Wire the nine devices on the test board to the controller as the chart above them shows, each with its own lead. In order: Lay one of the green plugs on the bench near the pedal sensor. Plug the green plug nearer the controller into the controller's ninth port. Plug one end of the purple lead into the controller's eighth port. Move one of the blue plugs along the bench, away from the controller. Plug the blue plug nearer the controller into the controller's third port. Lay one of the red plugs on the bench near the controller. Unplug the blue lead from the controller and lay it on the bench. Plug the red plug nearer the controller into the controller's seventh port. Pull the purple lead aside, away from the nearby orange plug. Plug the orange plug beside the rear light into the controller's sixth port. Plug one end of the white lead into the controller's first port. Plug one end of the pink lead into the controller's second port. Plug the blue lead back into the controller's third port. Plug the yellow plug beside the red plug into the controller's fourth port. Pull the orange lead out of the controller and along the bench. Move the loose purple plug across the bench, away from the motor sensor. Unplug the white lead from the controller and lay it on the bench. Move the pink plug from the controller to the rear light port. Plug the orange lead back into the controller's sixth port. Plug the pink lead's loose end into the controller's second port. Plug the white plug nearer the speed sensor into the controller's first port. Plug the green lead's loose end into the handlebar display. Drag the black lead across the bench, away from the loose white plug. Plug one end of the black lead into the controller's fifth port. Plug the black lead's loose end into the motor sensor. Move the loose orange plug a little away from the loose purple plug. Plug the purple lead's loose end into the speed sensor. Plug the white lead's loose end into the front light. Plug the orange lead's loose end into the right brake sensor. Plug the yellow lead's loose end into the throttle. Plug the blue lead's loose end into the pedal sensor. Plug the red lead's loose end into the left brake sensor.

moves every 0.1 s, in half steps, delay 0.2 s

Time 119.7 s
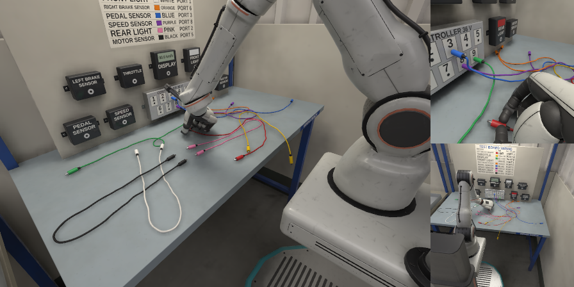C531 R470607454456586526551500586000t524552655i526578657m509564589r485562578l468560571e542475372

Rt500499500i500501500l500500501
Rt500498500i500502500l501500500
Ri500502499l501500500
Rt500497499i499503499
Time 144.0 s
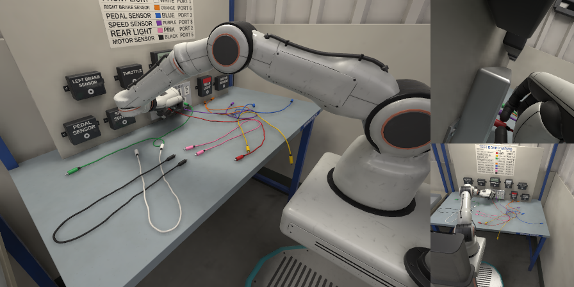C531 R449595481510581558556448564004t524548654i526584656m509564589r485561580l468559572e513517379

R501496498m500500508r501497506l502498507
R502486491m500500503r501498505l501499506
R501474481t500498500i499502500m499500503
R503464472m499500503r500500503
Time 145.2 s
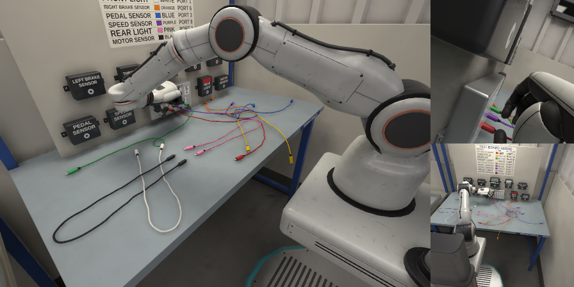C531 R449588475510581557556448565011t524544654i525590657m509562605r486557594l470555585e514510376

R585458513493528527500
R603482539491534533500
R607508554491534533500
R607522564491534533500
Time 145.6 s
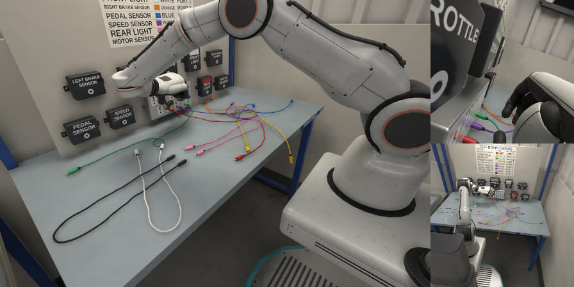C531 R459579474507583555567456559014t524541655i524592657m509562606r486557594l470555585e521497375

R603526566491534533500
R596534566491534533500
R588544565492532531500
R559558558493524522500
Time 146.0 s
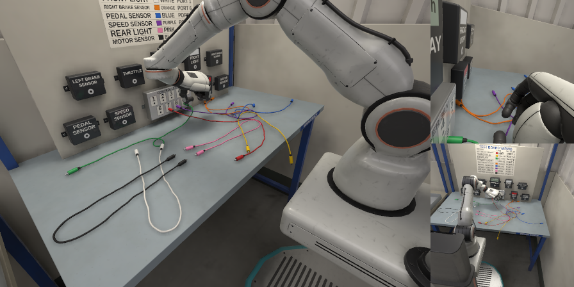C531 R481583486497587549588479542014t524541654i524592657m509562606r486557594l470555585e531490383

R530566550495516516500
R503558532498508509500
R494538515
R492518504
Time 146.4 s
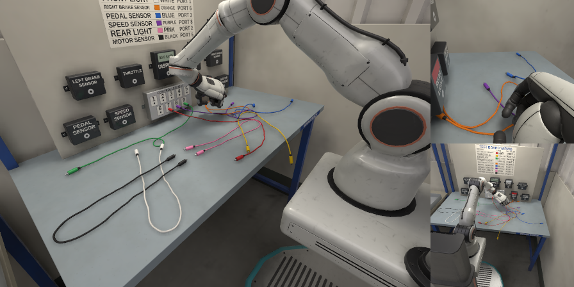C531 R493596500490588546597499524014t524541654i524592657m509562606r486557594l470555585e536495394

hold
hold
R501498498
hold
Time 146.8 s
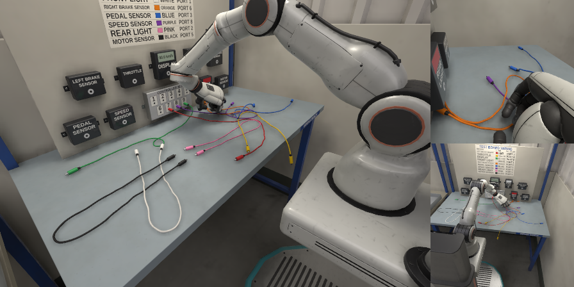C531 R492601502489588546597500523014t524541654i524592657m509562606r486557594l470555585e534500396

hold
R500498497
hold
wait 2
R502510507
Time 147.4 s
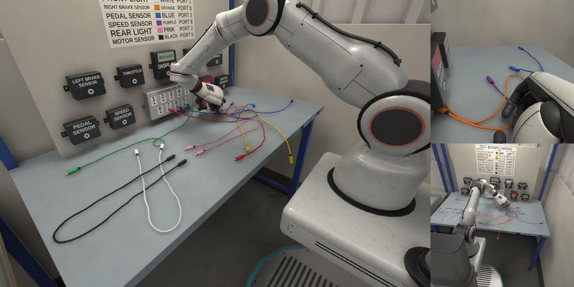C531 R492601502489588546597500524014t524541654i524592657m509562606r486557594l470555585e534500396

R505520514499500502500
R506522512
R504516505
R502512501
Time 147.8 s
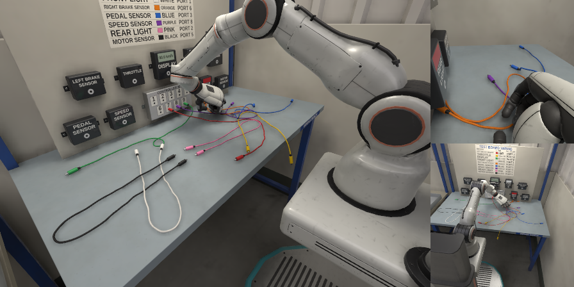C531 R492604503489588546597500523014t524541654i524592657m509562606r486557594l470555585e533502397

R502508501
R502506501
R501504498
hold
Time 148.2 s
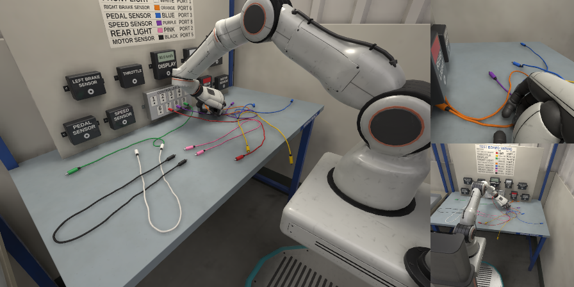C531 R493607504489588545597500524014t524541654i524592657m509562606r486557594l470555585e533504398

Rr499500500
Rt500504500i500497500
Rt500506500i500495500
Rt500504500
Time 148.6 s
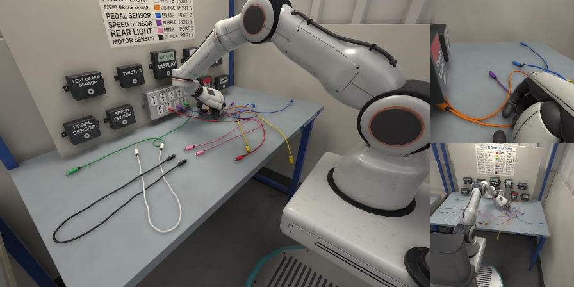C531 R492607504489588546597500524013t524542654i524591656m509562606r486557594l470555585e533504398

Rt500502500i501495500
Rt500501500i501495500
Rt500502500i501495500
Rt500503500i500495500
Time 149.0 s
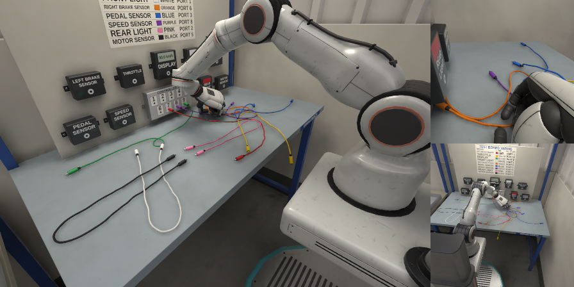C531 R492607504489588546597500524006t525547654i525586656m509562605r485557594l470555585e533504398

Ri500495500
Rt499503500i500495500
Rt499503500i500495500
Rt500504501i501495500
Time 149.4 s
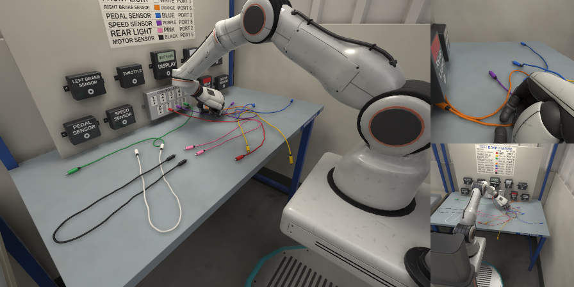C531 R492607504489588545597500524001t525549654i526580657m509562605r485557594l470555585e533504398

Rt500504501i501495500
Rt500504500i501495499
Rt499504500i500495499
Rt499504500i500496499
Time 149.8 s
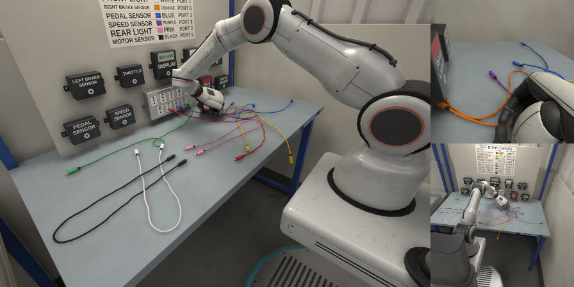C531 R492607504489588545597500524000t525554655i527575657m509562605r485557594l470555585e533504398

Rt499504500
R503502500t499505499i500499499
Rt500504498i501495497
Rt501511494i503488493m500500496r500501496l500501497
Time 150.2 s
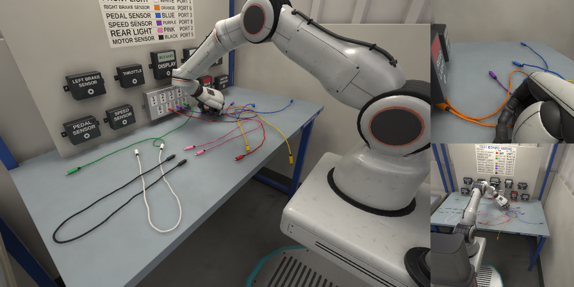C531 R492607504489588546597500524000t525556655i526574658m509562605r485557594l470555585e533504398

Rt502518490i504481488r500500496l501500496
Rt502520488i503480486m500500495r500500496l501501496
Rm500500495r500500496l501501496
Rr500501496
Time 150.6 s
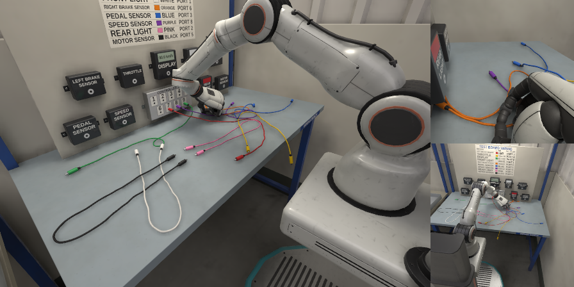C531 R492607504489588546597500524000t526556655i527573657m509562601r486557590l470556581e533504398

R501498498t502520488m500500496r500501496l501501497
R501490498m500500496r500501496l500501497
R505478494t502519489i504482488m500500496r500501496l500501497
R511464486t501514492i503486491m500500496r500501496l500501497
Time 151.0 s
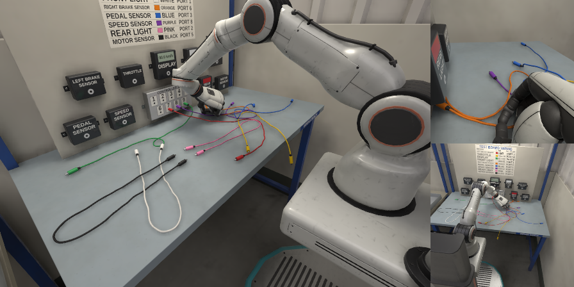C531 R492607504489588545597500524000t525556655i527573657m509562595r486558585l470558577e533503398

R511466486t501510495i502490494m500500496r500501496l500501497
R506482492t501511494i502489493m500501496r500501497l500501497
Rt501513493i503487492r499502498
Rt501512493i503488492m500502498
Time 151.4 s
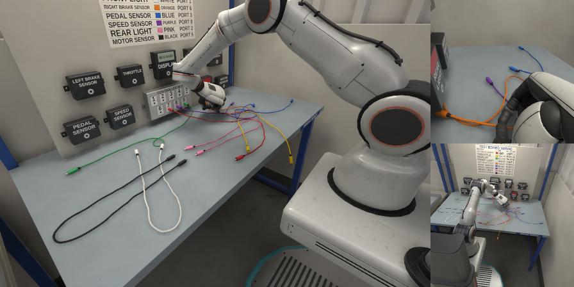C531 R494601502488588546597501524000t525556655i527573657m509562591r486559580l469559573e535498396

Rt501510495i502490494r499502499
hold
Rm500500501r500501500
hold
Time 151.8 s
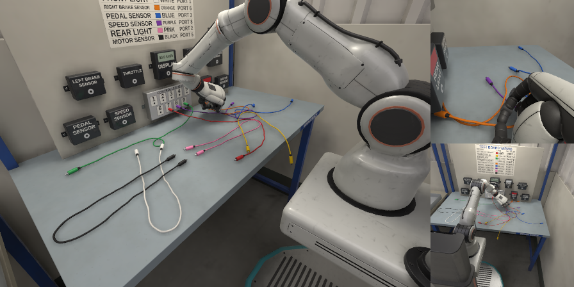C531 R494601502489588546597500524000t525556656i526573657m509565588r485561579l469560572e535498396

hold
R501498496
R496490489500496500500
R488482479500492500500
R485476469500490500500t501511494i503489493
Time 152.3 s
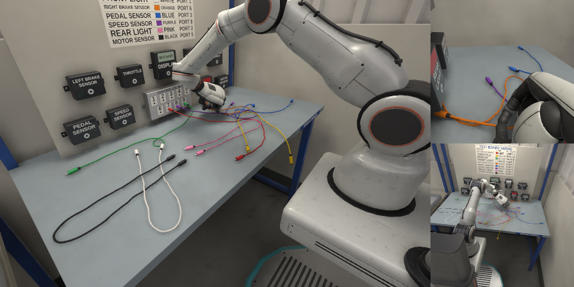C531 R494601502489588545597500524000t525556656i527573658m509564589r486561579l469560572e535497395

R484476461500490500500t501510494i502489493
R488474456500488500500t500512493i501488492
R494476451498486499500t500514492i501486491
R506482448498486499500t501512493i503488492
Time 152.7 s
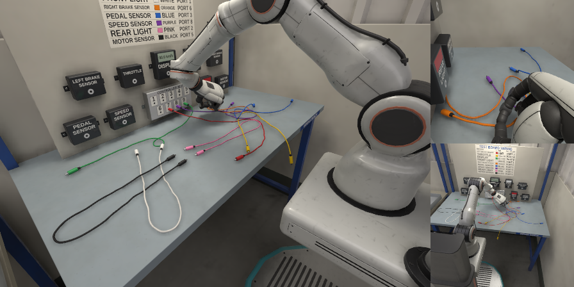C531 R491597496486588545595500530000t526556656i528573657m509564589r486561579l469560572e536492391

R519490447500486500500t501514492i503486491
R533502452499486502500t501516491i503484490
R541510461497488500500t502518490i504483489
R546516472498488499500t502520488i504481487
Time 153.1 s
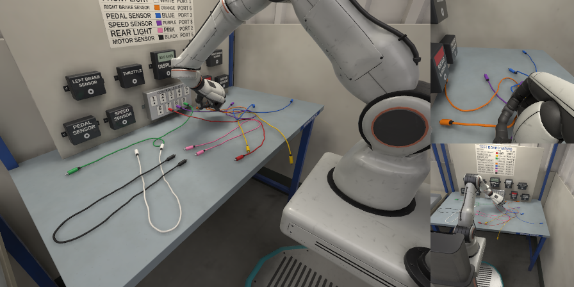C531 R491594485481588543591500541000t525556655i527573657m509564589r486561579l469560572e540482384

R544518478498488499500t502521487i504480486
R538516486498492499500
R533514489500494500500t502521488
R519508494500496500500
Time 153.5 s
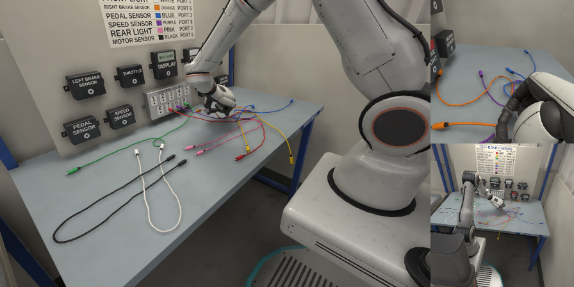C531 R499597478477588541587500550000t525556655i527573657m509564589r486561579l469560572e547475380

hold
R501498498500500500500
Rt501517490i503484489m500500499
Rt501513493i502488492m500500498r500501499
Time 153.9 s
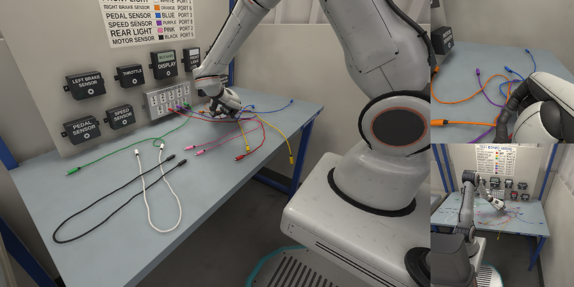C531 R504599477476588540585500552000t525556656i527573657m509564589r486561579l469560572e549474379

Rt501510495i502490494m500500499
Rt499510494
Rm500500501
hold
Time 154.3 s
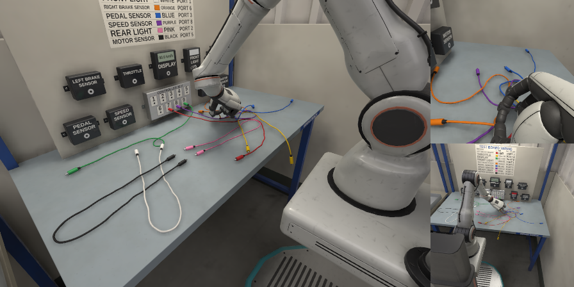C531 R504599476475588540585500552000t528556656i531572657m509564587r486562579l469560571e549474379

hold
R511500498500504500500r499500500
R521500495500510500500
R526498495500514500500
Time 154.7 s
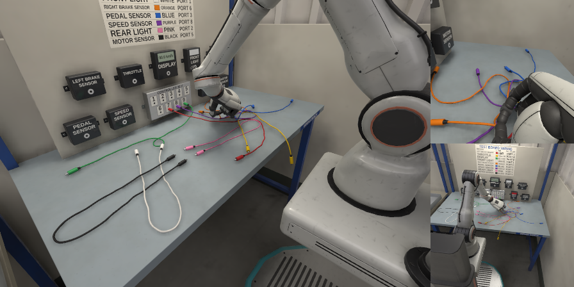C531 R504599476476588540585500552000t526556656i529573657m509564588r486562579l469560571e549474379

R528498493500516500500
R526500495500516500500
R522500494500512500500
R512498497500506500500
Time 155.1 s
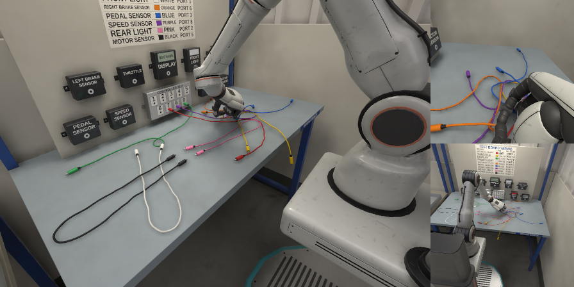C531 R509599476479588542590500544000t526556656i529573657m509565588r485562579l469560571e549474379

hold
hold
hold
hold
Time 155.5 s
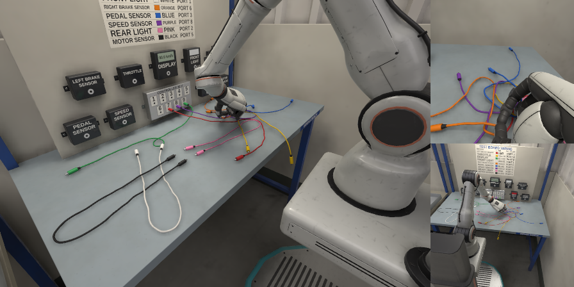C531 R512599475482588543592500539000t526556656i529573657m509565588r485562579l469560571e549474379

hold
hold
Rl500500501
Rt499505496i499497496m500499504r500499502l501499502
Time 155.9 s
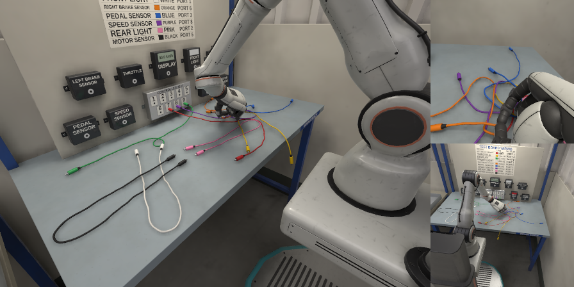C531 R512599475482588543592500539000t526556656i529573657m509565588r485562579l469560571e549474379

Rt498495498i497509498m500499508r501497509l502496506
Rt499488500i497517499m500498513r500498509l501498508
Rt499486501i497517501m500498511r500498511l501498509
Rt500492501i499509501m500499507l501499506
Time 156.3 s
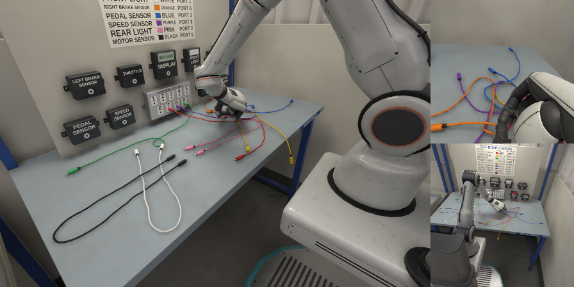C531 R512599475482588543592500539000t525556654i527575655m509563593r486560582l469558574e549474379

Rm500500503r500499504
Rm500500502l500500502
Rl500500501
hold
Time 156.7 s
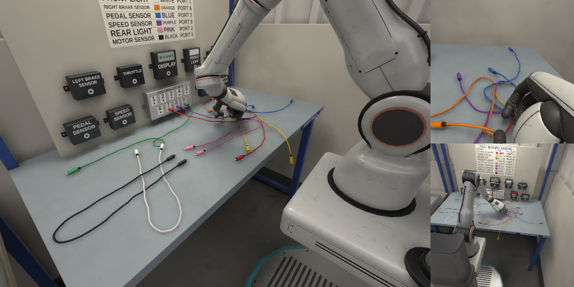C531 R512599475482588543592500539012t525543655i525591656m509562604r486558593l470555584e549474379

R503496500
R502480501
R498460506500496500500
R487446520502480501500
R477448535502462501500
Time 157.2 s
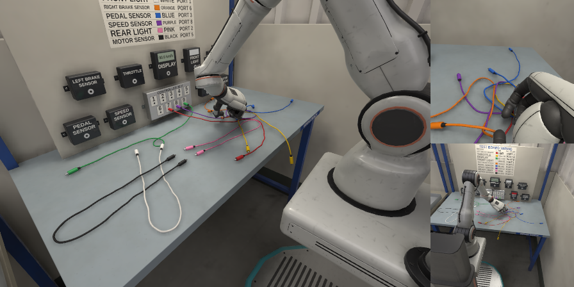C531 R512598475482588543592500539012t525543655i525591656m509561605r486557594l469555585e550473379

R472466544502450504500
R468490546504446505500
R467512548505446504500
R463526550505446504500
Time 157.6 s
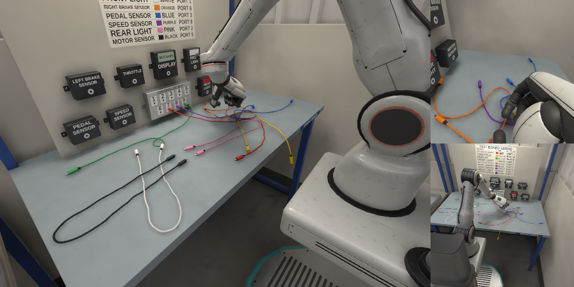C531 R506588482470588538579501561012t525543655i525591656m509561605r486557593l469555585e557468376

R461540546502458504500
R463550540502474504500
R473544527502488504500
R482534517
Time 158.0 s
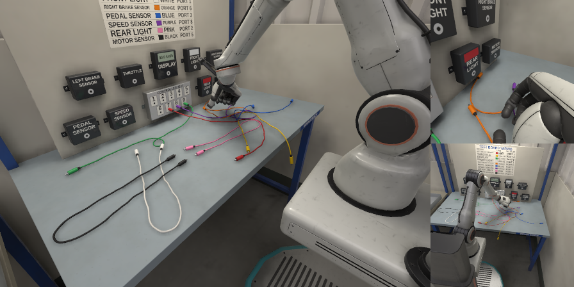C531 R496595494456587524549500587012t525543655i525591656m509561605r486557594l469555585e557474386

R492516507
hold
hold
hold
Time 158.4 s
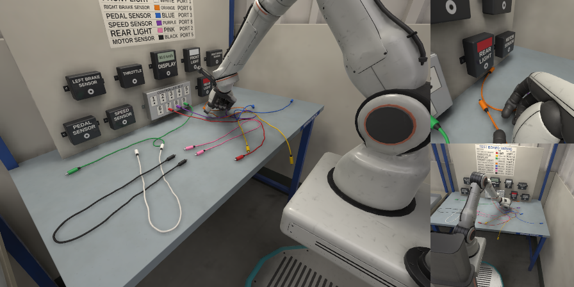C531 R493601497454586523546501589012t525543655i525591656m509561605r486557594l469555585e555477390

R494500511501510498500
R488500523501522498500
R485502526500526500500
R487502525502526501500
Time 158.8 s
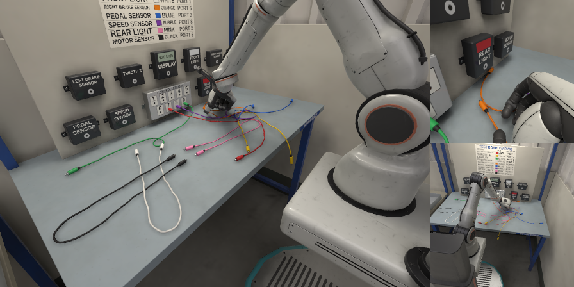C531 R492601498455586525549500587012t525543655i525591656m509561605r486557594l469555585e554478390

R487502525503526500500
R485502526501526498500
R485502526500526500500
R485502526500526500500
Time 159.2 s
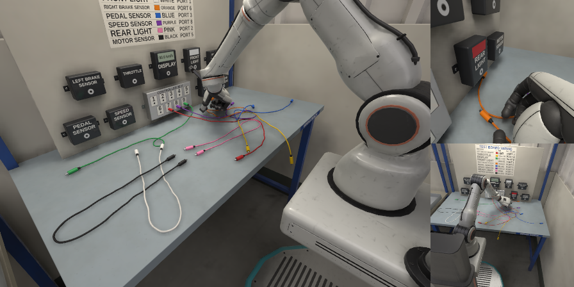C531 R489602504461586534565500576012t525543655i525591656m509561605r486557594l469555585e547484393

R485500526501526498500
R487502525501524498500
R491508516503516500500
R498512506
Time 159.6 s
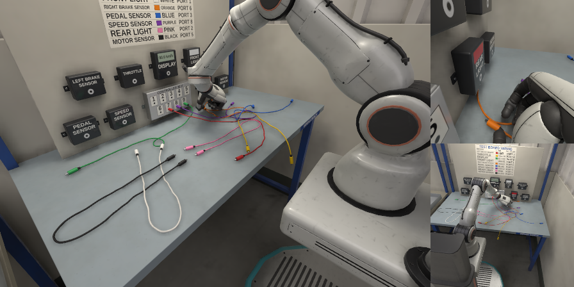C531 R486603511469586540579500561012t525543655i525591656m509561605r486557594l469555585e540493397

R502512501
R502508501
R502506501
R502502501
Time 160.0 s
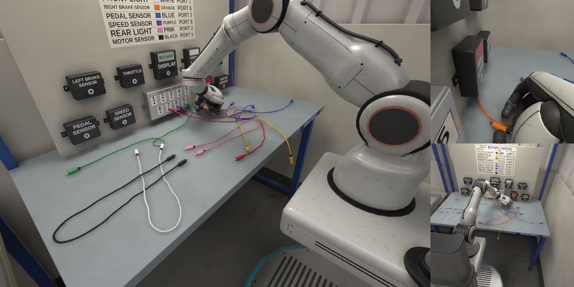C531 R485605513472586543583499555012t525543655i525591656m509561605r486557594l469555585e537498399

hold
hold
Rt500503500i500497500
Rt499505499i500495500
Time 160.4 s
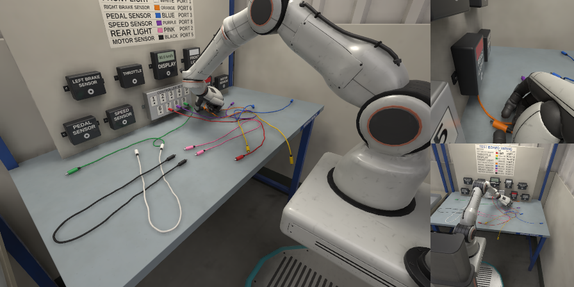C531 R485606514472586543583499555012t525543655i525591656m509561605r486557594l469555585e537499399

Ri500495500
Rt500503500i501495500
Ri500495500
Rt500502500i500495500
